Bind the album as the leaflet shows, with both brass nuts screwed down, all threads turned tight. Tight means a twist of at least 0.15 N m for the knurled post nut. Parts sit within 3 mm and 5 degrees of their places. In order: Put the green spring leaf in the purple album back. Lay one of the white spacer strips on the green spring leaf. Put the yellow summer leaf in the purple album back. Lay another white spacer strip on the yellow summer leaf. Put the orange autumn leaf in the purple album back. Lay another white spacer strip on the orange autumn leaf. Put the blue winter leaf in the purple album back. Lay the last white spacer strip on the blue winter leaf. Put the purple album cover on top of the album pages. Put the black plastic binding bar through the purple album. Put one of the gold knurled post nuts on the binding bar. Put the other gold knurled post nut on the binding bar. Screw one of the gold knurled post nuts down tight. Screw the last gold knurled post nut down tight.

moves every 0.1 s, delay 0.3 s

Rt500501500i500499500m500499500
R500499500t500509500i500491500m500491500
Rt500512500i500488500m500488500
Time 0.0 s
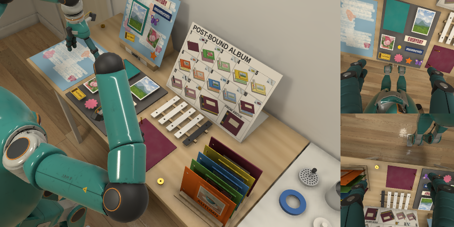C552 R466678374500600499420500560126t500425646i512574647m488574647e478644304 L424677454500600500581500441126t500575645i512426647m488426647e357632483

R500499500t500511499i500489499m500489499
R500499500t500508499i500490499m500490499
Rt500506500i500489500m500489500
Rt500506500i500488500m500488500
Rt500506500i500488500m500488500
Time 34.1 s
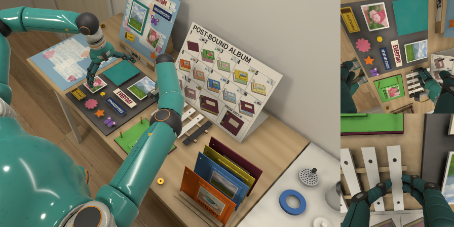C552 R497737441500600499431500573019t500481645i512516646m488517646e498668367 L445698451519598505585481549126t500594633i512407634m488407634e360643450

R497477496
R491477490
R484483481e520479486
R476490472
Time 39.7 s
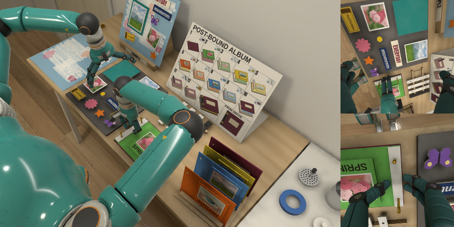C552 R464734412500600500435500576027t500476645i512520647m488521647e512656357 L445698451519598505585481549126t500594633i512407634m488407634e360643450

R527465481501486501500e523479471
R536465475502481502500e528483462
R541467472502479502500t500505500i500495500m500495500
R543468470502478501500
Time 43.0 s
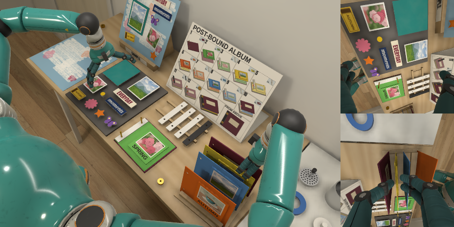C552 R558695347479598502435488425012t500485645i512513646m488514647e538650279 L445698451519598505585481549126t500594633i512407634m488407634e360643450

R499510499
R499507499t500503500i500497500m500495499
Rt500504501i500496501m500494500
Rt500504500i500496500
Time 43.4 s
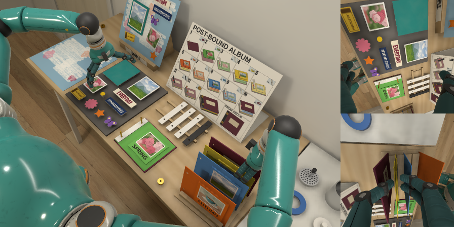C552 R558701346480598502434488425012t500485645i512513646m488514647e537651277 L445698451519598505585481549126t500594633i512407634m488407634e360643450

Rt500505500i500495500m500495500
Rt500505500i500494500m500495500
Rt500505500
Rt500505497i500496498m500495498
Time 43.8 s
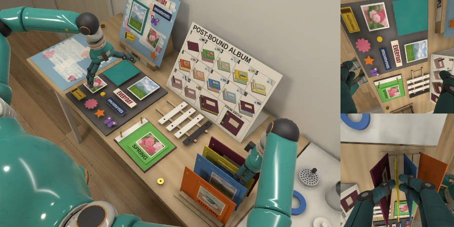C552 R557702346480598502434488425003t500489645i512510647m488509647e537651277 L445698451519598505585481549126t500594633i512407634m488407634e360643450

Rt500517490i500487493m500486493
Rt500527481i500479487m500477486
Rt500529479i500477486m500476485
Rt500529480i500477487m500476486
R501496501t500529481
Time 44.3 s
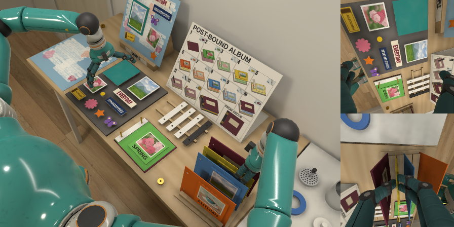C552 R557702346480598502434488425000t500492645i512506646m488506647e537651277 L445698451519598505585481549126t500594633i512407634m488407634e360643450

R502491502
R501484503
R499478505
R493475511
R485477518
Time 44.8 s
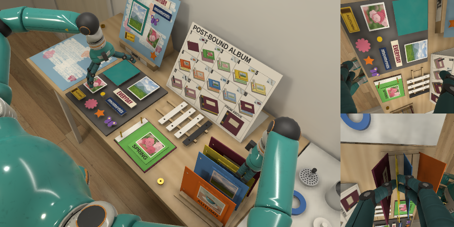C552 R558700346480598502435488425000t500493644i512506646m488506646e538651278 L445698451519598505585481549126t500594633i512407634m488407634e360643450

R473481527e501492519
R463484534e501491524
R457487539e501493529
R456489540e500494533 L501500500500501499500
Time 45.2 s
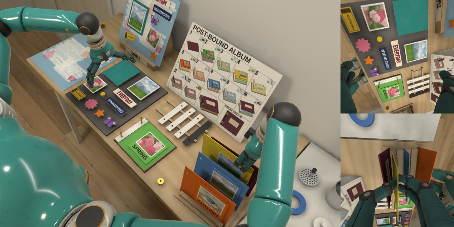C552 R553690352480598502434488425000t500493644i512506646m488506646e538648285 L445698451519598505585481549126t500594633i512407634m488407634e360643450

R457491537499501502500 L503499496
R461492533498503505500 L506496490501502498500
R470495524497506509500 L511493481502505496500
R477499515495508512500 L517492472502507495500
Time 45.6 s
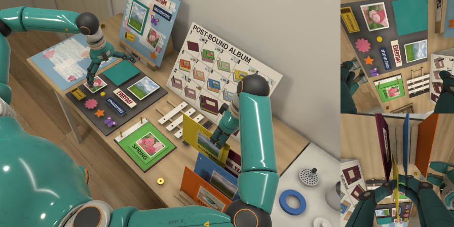C552 R535684370480598502434488425000t500493644i512506646m488506646e538645299 L446698451519598505585481548126t500594633i512407634m488407634e360643450

R485502507493510515500 L522490465503508494500
R490504501492512518500e501507506 L524488461503509493500
R492505499492513519500e502508501 L524487460503510493500
R492505499491513520500 L525487459503510493500
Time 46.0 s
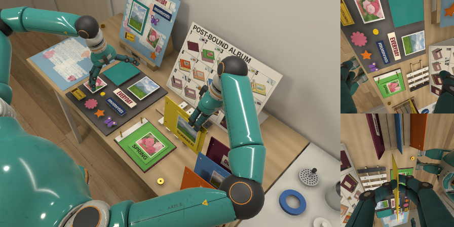C552 R523682379469595499431477432000t500493644i512506646m488506646e537646307 L451695443525597506587475542126t500594633i512407634m488407634e363642450

R492506499491513520500 L525487459503509492500
R492507499491513519500 L525488460502509492500
R491506498492513519500 L525487460502510492500e527490494
R491506498492513519500 L524488461503510493500
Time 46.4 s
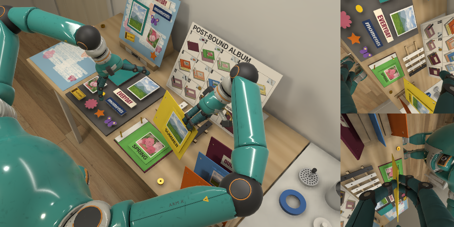C552 R517684379440580496431445453000t500493644i512506646m488506646e539652309 L463689423537593507589463526126t500594633i512407634m488407634e375639450

R491506498491513519500 L523492464503509494500
R491506498491513519500 L523497469502508494500
R492505499492512518500 L521504478501505495500
R494504499493510515500 L519511486501503497500
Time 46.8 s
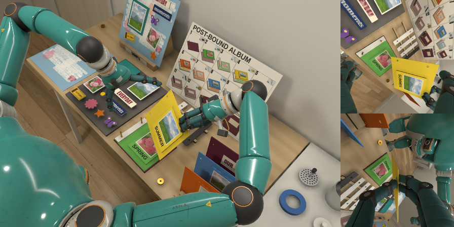C552 R513687378420559501442422474000t500493644i512506646m488505646e540659306 L474684406548588505587452511126t500594633i512407634m488407634e388635447

R495503499495507510500e502515492 L515516494
R497502499497504507500 L512518499
R498502500 L508514501
L505508501e503502500
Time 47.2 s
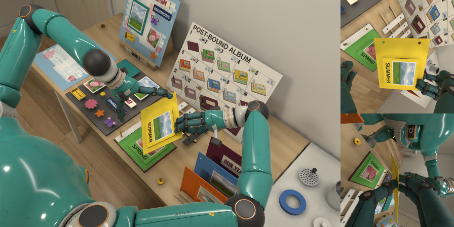C552 R509688378408539510460409493000t500493644i512506646m488505646e541665301 L484686397553585503585447504126t500594633i512407634m488407634e398637445

L502504501e500499500
hold
hold
L503503502499500500500
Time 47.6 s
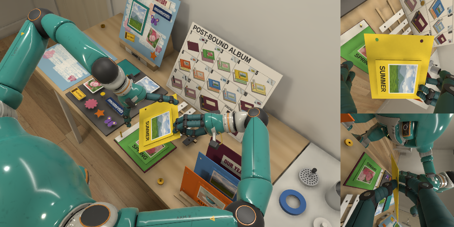C552 R508689378407535511464407495000t500493644i512506646m488505646e542667300 L487692397553585503585447504126t500594633i512407634m488407634e400639445

L507507503498499500500
L509511503
L510513503499499501500
L508511502
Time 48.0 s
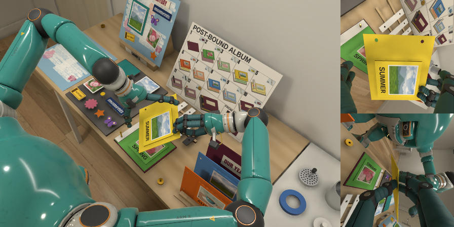C552 R508689378407535511464407495000t500493644i512506646m488505646e542667300 L488693398553585502585447505126t500594633i512407634m488407634e401640445

L505509501
Rt500528482i500476486m500475485 L503504500
hold
hold
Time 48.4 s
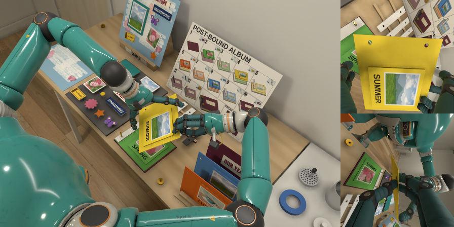C552 R508689378407535511464407495000t500493644i512506646m488505646e542667300 L491698399552585502585448507126t500594633i512407634m488407634e404643445

L500500500t500497503i500504503m500503502
Lt500489508i500512508m500511508
Lt500488509
Lt500492505m500509506
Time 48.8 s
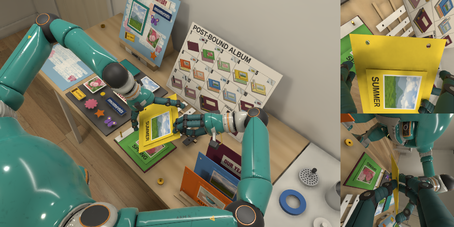C552 R508689378407535511464407495000t500493644i512506646m488505646e542667300 L492698399552585502585448507126t500593633i512407635m488407635e404643445

Lt500495502i500504502m500505502
Lt500485506i500512505m500512505
Lt500474509i500520507m500520507
Li500520507
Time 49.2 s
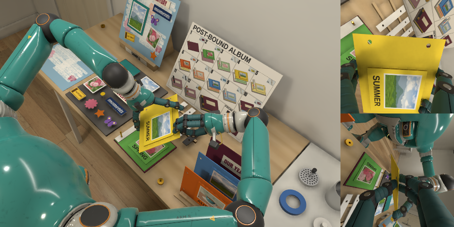C552 R508689378407535511464407495000t500493644i512506646m488505646e542667300 L492698399552585502585448507126t500586639i512415640m488415640e404643445

Lt500473510i500521508m500521508
Li500521508
hold
hold
Rt500521488i500481490m500481490
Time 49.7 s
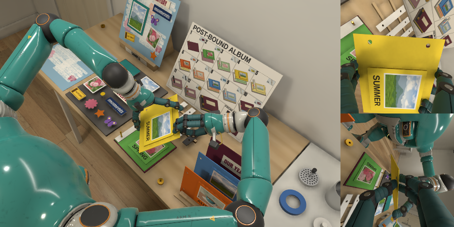C552 R508689378407535511464407495000t500493644i512506646m488505646e542667300 L492698399552585502585448507126t500584640i512417640m488416640e404643445

Rt500508496i500493497m500493497
Rt500499500i500501500m500501500
Rt500498500i500502500m500502500
Rt500497500i500503500m500503500
Rt500496500i500503500m500504500
Rt500493500i500506500m500507500
Rt500493501i500505500
Rt500496501
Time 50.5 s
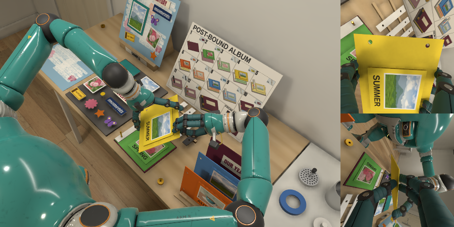C552 R508689378407535511464407495002t500490644i512509646m488508646e542667300 L492698399552585502585448507126t500584640i512417640m488416640e404643445

Rt500500501
R501500499t500501500
R503499499
R507497499e500504501
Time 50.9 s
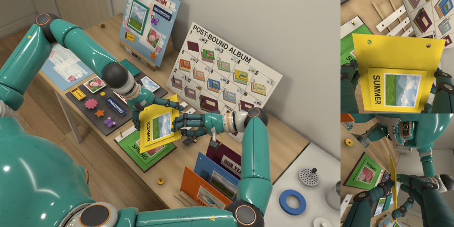C552 R508689378407535511464407495014t500483645i512515647m488514646e542667300 L492698399552585502585448507126t500584640i512417640m488416640e404643445

R512495500500501499500e500506502 L498501500499498501500
R516494501499502497500t500495500i500504500m500505500e500504504 L496504501499496502500
R515494503497504494500t500492500i500508500m500508500 L494508501498494505500
R513495505495506491500 L492511502497491508500
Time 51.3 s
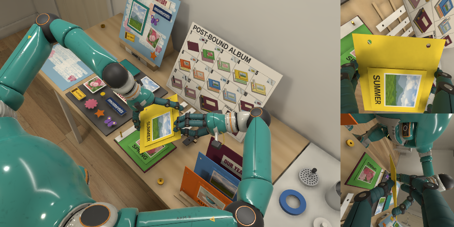C552 R512688378407536512463407495013t500484645i512515647m488515646e542668300 L492699399552586502585448508126t500584640i512417640m488416640e404643445

R510496509493508488500m500505500 L489513503497488510500
R506498512492509486500t500498500 L487514503496487510500
R504499513492510484500 L487515503496487511500
R503499513491510483500 L487516504496486512500
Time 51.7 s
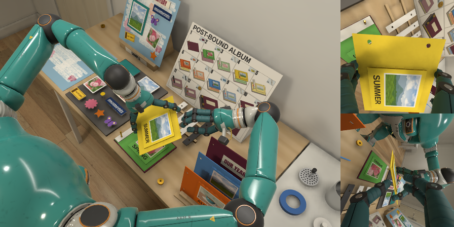C552 R518686380414548516452413506028t500477645i512522647m488522646e541665301 L488703400542591505588458521126t500584640i512417640m488416640e406644444

R503500513491510484500 L488516503496486511500
R503500514491511484500 L487516503496486511500
R503500514492511484500 L487516504496487511500e505503499
R503501513492510483500 L488516504496487511500e505504499
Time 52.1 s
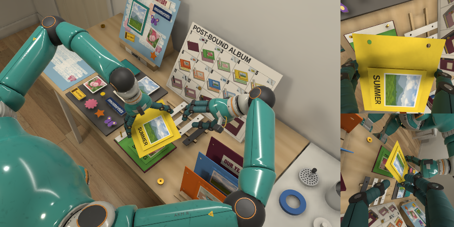C552 R519686385429567519436426523030t500476645i512523647m488523646e541659303 L483709401527596506588473540126t500584640i512417640m488416640e408645444

R503503514491510483500 L488516503496487511500e504506500
R503507514491510484500 L489517503496488510500
R503509514492510484500e493486517 L492516503497491507500
R503514514491510484500e492488520 L494518502498494505500
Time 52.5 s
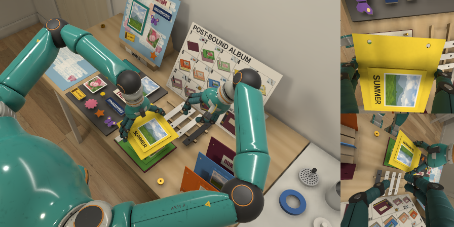C552 R521687391451585519426448542030t500476645i512523647m488523646e539652307 L477717403510599503581490558126t500584640i512417640m488416641e411647443

R503515514491510484500e491490523 L497517501499497503500
R503515514492510484500 L500514500
R503514512492509485500 L500511500500499500500
R502511511493508487500 L500506500t500474509i500522508m500521508
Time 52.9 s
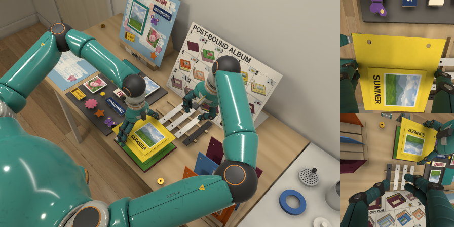C552 R524693398479597510424477561030t500476645i512523647m488523646e535646318 L473725404499600500573501568126t500584640i512417640m488416641e412652443

R501508508496506491500 L500503500
R501506505498503495500
R501503502499502498500
hold
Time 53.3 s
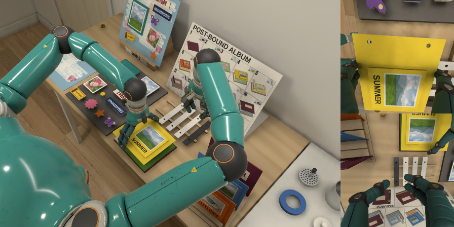C552 R525698403498600502430498571030t500476645i512523647m488523646e531644327 L473729404499600500572501569126t500584640i512417640m488416641e413654443

L500499500
hold
hold
hold
L500501500499501499500
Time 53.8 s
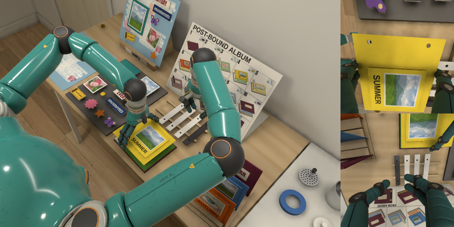C552 R525699403500600501431499572030t500476645i512523647m488523646e531644329 L473729404499600500572501569126t500584640i512417640m488416641e413654444

L500502500
L500503500499500499500
L500504500499500499500
L500504500
L500503500
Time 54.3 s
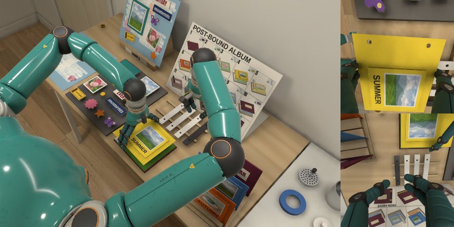C552 R525699403500600501431499572030t500476645i512523647m488523646e531644329 L473729404500600499573501568126t500584640i512417640m488416641e412654444

hold
hold
hold
L500498500
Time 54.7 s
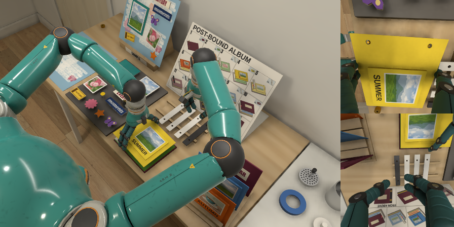C552 R525699403500600501431499572030t500476645i512523647m488523646e531644328 L473731404501600498573501568126t500584640i512417640m488417641e412655444

L500497499
L501495498499500499500
L503494497498500498500
L505494495497500497500
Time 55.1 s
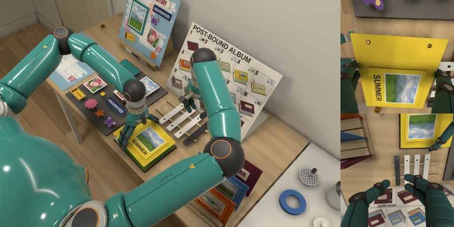C552 R525699403500600501431499572030t500476645i512523647m488523646e531644328 L473730404501600498573501568126t500584640i512417640m488417641e412655444

L506495493496500497500
L505496494496500497500t500475509i500523509
L504497496497500498500
L502498498
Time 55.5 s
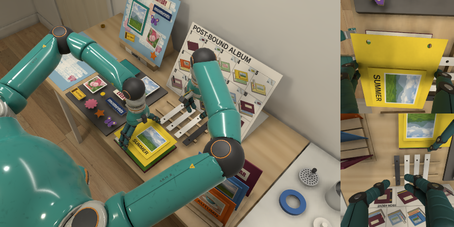C552 R525699403500600501431499572030t500476645i512523647m488523646e531644329 L475728401504600494573501568126t500584640i512417640m488417641e411655445

hold
hold
hold
L498501502501500500500
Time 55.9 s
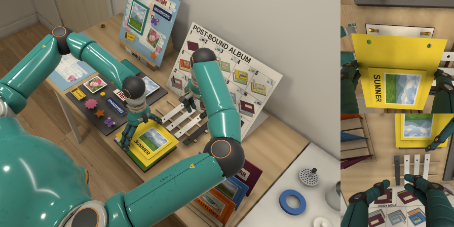C552 R525699403500600501431499572030t500476645i512523647m488523646e531644329 L476727400506599491573502568126t500584640i512417641m488417641e411655445

L496502504501500501500
L494503506502500502500
L493503507502499503500
L495503506
L497503504501500500500
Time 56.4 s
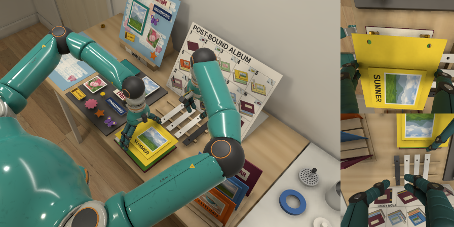C552 R525699403500600501431499572030t500476645i512523647m488523646e531644329 L475728402505600493573501568126t500584640i512417641m488417641e410655445

hold
hold
hold
L500501500500500501500
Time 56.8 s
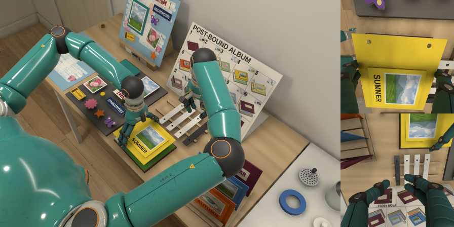C552 R525699403500600501431499572030t500476645i512523647m488523646e531644329 L473729403503600495573501569126t500584640i512417641m488417641e410655446

L501502500
L501503500
L500503500
L500503500
hold
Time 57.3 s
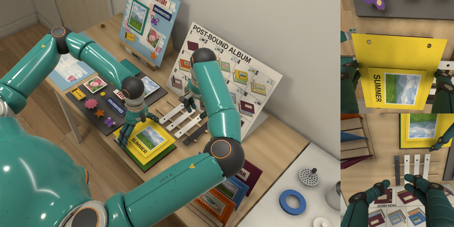C552 R525699403500600501431499572030t500476645i512523647m488523646e531644329 L473729403502600495573502569126t500584640i512417641m488417641e410656445

L500501500
hold
hold
L499499500498501499500
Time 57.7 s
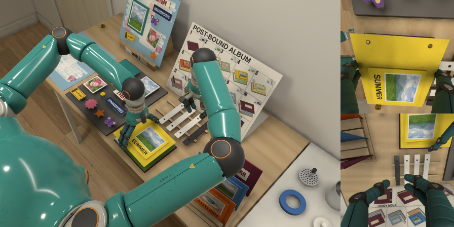C552 R525699403500600501431499572030t500476645i512523647m488523646e531644329 L473730403502600495573502569126t500584640i512417641m488417641e410656445

L499499500496501497500
L500499500496501497500
L500500500496501497500
L500501500
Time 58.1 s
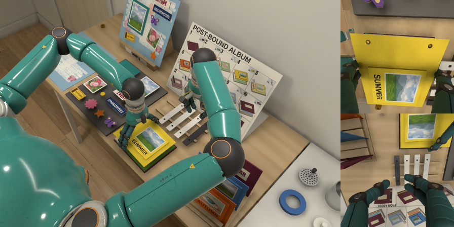C552 R525699403500600501431499572030t500476645i512523647m488523646e531644328 L473730403503600494573502568126t500584640i512417641m488417641e410657446

L500502500
hold
hold
hold
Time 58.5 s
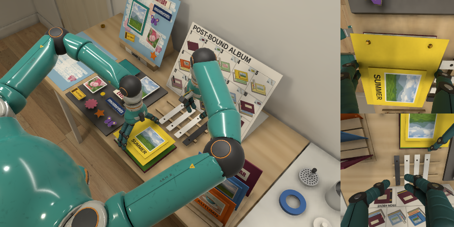C552 R525699403500600501431499572030t500476645i512523647m488523646e531644328 L473730403507599488574503567126t500584640i512417641m488417641e406658447

L500501500501499500500
L500503500
L500507500501499501500
L500510500
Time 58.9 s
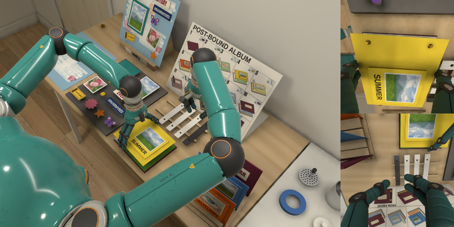C552 R525699403500600501431499572030t500476645i512523647m488523646e531644328 L473731403507599489573502568126t500584640i512417641m488417641e407658447

L500511500e501502500
L500510500
L500508500
L500506500
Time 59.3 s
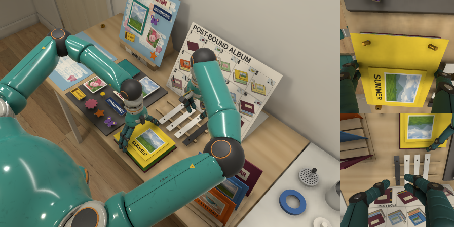C552 R525699403500600501431499572030t500476645i512523647m488523646e531644329 L473735403506599490573502568126t500584640i512417641m488417641e408660447

L500503500
hold
Lt500474509i500523508m500519507
hold
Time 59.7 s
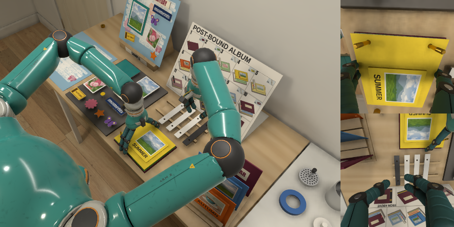C552 R525699403500600501431499572030t500476645i512523647m488523646e531644329 L473737403506599490573502568126t500584640i512417641m488417641e408661447

Lt500481508i500517507m500514506
L500501500t500494503i500505503m500505502
Lt500501500i500499500m500499500
Lt500502499i500498499m500498499
Lt500502498i500497497m500497497
Lt500503497i500496496m500496496
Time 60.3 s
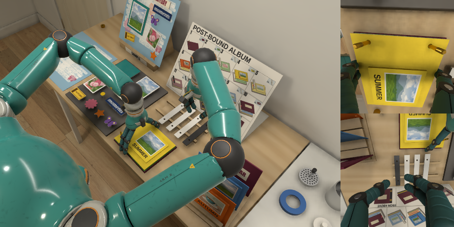C552 R525699403500600501431499572030t500476645i512523647m488523646e531644329 L473738403506599490573502568126t500585639i512416641m488417641e408661447

Li500497497m500498498
Lm500498499
L500499500m500499500
L500496500m500499500
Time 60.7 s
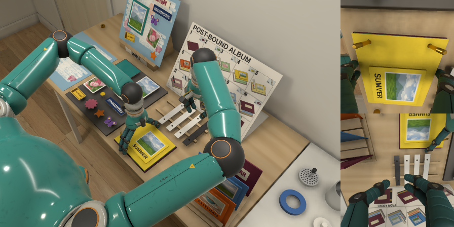C552 R525699403500600501431499572030t500476645i512523647m488523646e531644329 L473738403506599490573502568126t500589637i512413638m488413638e408661447

R500501500 L500492500
R497503503 L499485501m500499500
R494506508 L499478502
R489510516 L495472506
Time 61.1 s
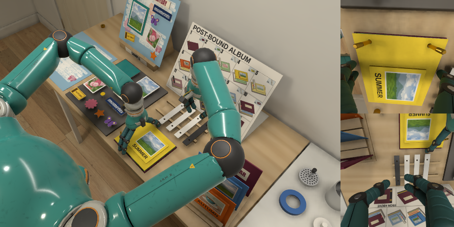C552 R525699403500600501431499572030t500476645i512523647m488523646e531644329 L473737403506599490573502568126t500590636i512412637m488412637e408660447

R485514523 L491466510t500504497i500495497m500496497
R480518529 L486463517
R478520533499500499500e480509532 L481463523501501499500
R477521533e477509534 L479467530502503498500e464482507
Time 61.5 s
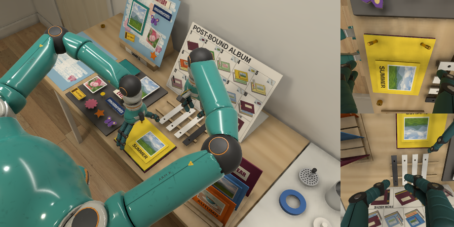C552 R522702408500600500431499572030t500476645i512523647m488523646e528647335 L471726405506599490573502569126t500590636i512411637m488411637e403654448

R477520533e476512532 L478472536503505498500e462485506
R480521530e477514528 L477478541505506497500e460490505
R483523525e479515524 L477484544506507496500e459495504
R488523518e485514516 L477485546507508496500e459496502
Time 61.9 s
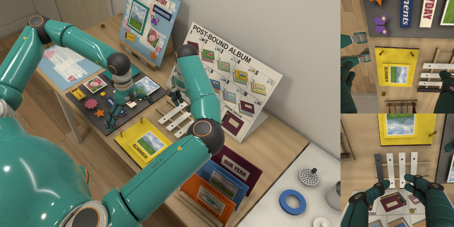C552 R512711422500600499431501572030t500476645i512523647m488523646e518651350 L463710416509599492575499566126t500594633i512407634m488407634e388646451

R493523511e491514509 L477486546507508496500
R498521505e497513503 L480487541506507496500
R499519501e500509501 L483490535505506497500
R500514500 L488493525503504498500
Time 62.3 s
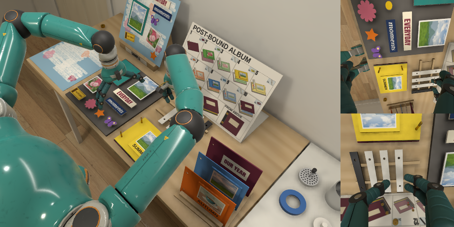C552 R506721432501600499431501572030t500476645i512523647m488523646e511658359 L453703436514599500582489557126t500594633i512407634m488407634e370644451

R500508500 L493495516502502498500
L497497507502501499500
R500501500 L499499502
hold
